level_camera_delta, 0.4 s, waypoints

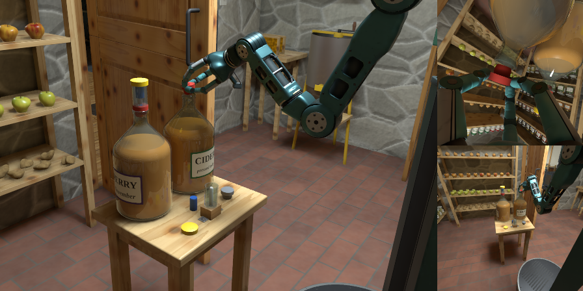R -82 311 1202, -82 57 12, -20 -8 -98, 26, tips 0 -48 152, 8 4 152, -7 4 154. Base. Camera 656, 1 39 92, 100 -3 0

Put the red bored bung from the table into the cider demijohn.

R500515500500500500485t500519497i489494494m510494494 B501500500
